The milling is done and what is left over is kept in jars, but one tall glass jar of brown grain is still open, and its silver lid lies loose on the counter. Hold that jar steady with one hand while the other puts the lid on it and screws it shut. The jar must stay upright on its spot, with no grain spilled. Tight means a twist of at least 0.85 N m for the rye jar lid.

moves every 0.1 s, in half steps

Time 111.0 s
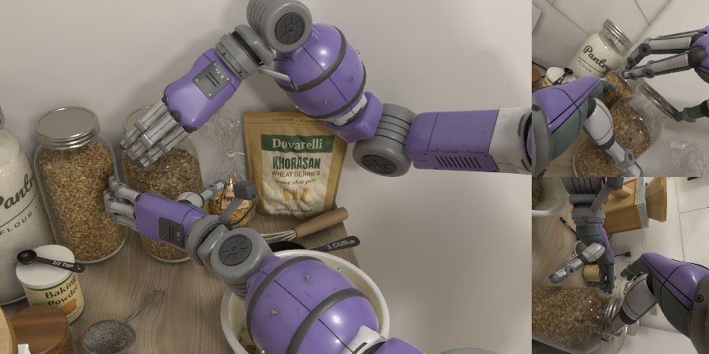C538 R468607412441575530456500410096t515488623i521604625m503606625r487607621e551623435 L466626410492522597600505507096t515530612i521377613m504377614r488376611e545610311

hold
hold
Rt498502500
hold
Rt498503500
hold
hold
Rt499503500
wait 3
Rt499503501
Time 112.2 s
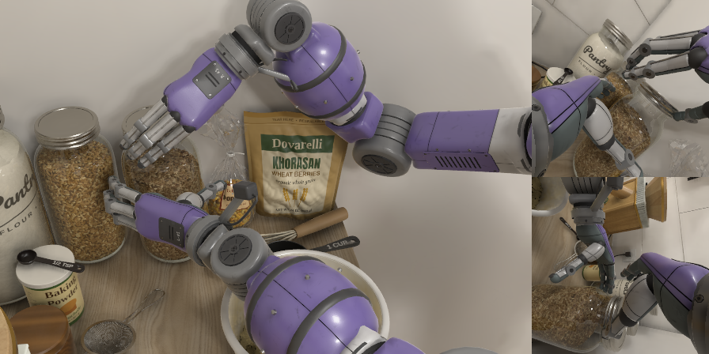C538 R467607412441575530456500410096t515490622i521604625m503606625r487607621e551623435 L466626410492522597600505507096t515530612i521377613m504377614r488376611e545610311

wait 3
Rt498503500
hold
hold
R506498500t499503501
R514494498499500498500
R518486498
R516480497
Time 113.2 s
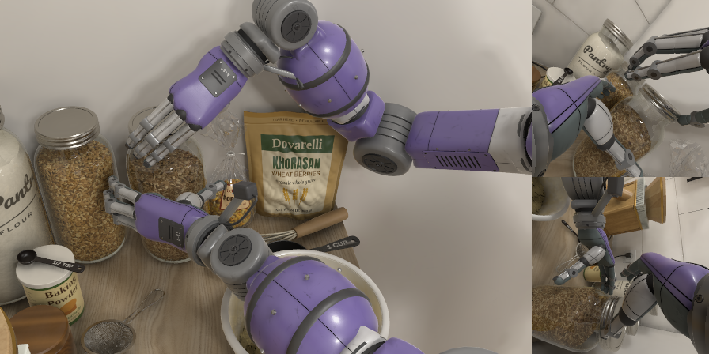C538 R470606412442576529456501410096t517490623i521604625m503606625r487607621e551623436 L466626410492523597600505507096t515530612i521377613m504377614r488376611e545610311

R510472497t496503500
R503470495
R499474498t500497500
R497482499t501495500
hold
